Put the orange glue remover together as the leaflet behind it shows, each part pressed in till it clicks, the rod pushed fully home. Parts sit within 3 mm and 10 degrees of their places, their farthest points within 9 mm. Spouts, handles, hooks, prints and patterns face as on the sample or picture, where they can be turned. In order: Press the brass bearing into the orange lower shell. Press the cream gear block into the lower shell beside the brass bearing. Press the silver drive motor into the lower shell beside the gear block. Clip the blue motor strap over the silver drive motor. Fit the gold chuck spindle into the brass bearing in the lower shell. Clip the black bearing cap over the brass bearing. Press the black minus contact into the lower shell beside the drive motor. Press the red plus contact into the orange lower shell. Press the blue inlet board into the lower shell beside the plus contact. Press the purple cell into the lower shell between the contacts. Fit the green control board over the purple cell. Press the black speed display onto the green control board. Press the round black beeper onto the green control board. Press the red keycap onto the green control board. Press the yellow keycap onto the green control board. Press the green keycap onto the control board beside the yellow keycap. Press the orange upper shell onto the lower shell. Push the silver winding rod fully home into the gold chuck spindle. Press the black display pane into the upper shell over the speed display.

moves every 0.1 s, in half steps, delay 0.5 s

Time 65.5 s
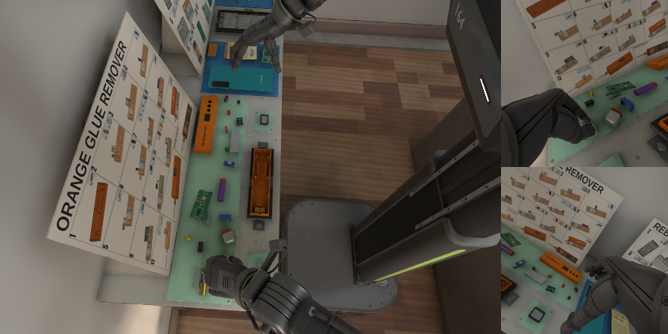C563 R509635380498598479400500507081t513490603i518589604m503590605r489590602l476588586e590580436 L493663280504591542600500491000t513470605i514452605m505464563r492466555l482467550e573600218

Li499499500
hold
Li499498500
hold
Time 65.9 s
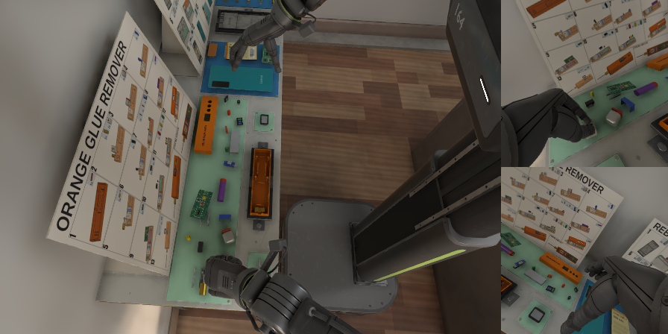C563 R509635380498598479400500507081t513490603i518589604m503590605r489590602l476588586e590580436 L493663280503591542600500491000t513469605i514453605m505464563r492466555l482467550e573600218

Lt500503500i499495501
L502498499t499508500i498490501
Li498488500
L502498499t500505500i498488500
Li499492500
Li500499500
Li500504500
Li501505500
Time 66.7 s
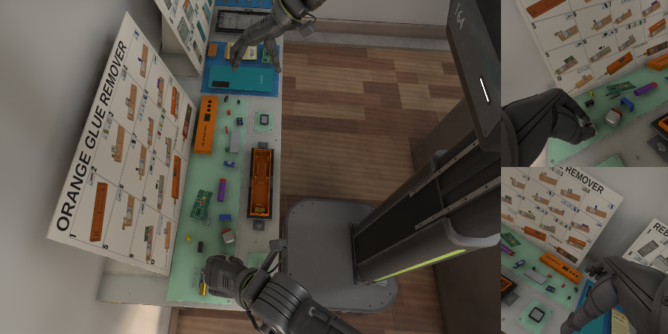C563 R509635380498598479400500507081t513490603i518589604m503590605r489590602l476588586e590580436 L493663280504591542600500491005t512474605i513449605m505464563r492466555l482467550e573600218

hold
Lt500499500
Lt500495499i500503500m500500499
L502496499t501491498i501507499m500500498r500500498l500500499
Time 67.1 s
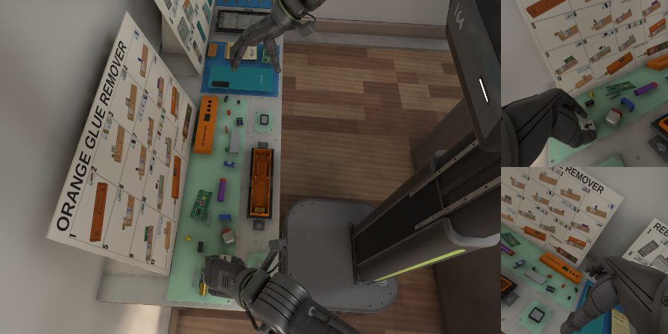C563 R509635380498598479400500507081t513490603i518589604m503590605r489590602l476588586e590580436 L493663280504591542600500491012t513477605i512440605m505464563r492466555l482467550e573600218

L502490499t500500499i500501500m500499500r500500501l500500501
L503482497t500503500r500500501l500500501
L502476489m500500501l500500501
L500472477e492474471
L498476465e490468465
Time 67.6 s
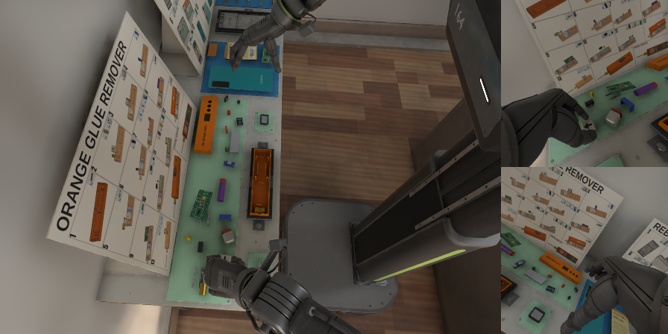C563 R509635380498598479400500507081t513490603i518589604m503590605r489590602l476588586e590580436 L493663280504591542600500491009t513476605i513444605m505464562r492466555l482467550e573600218

L496486459
L498494465
L500498475
hold
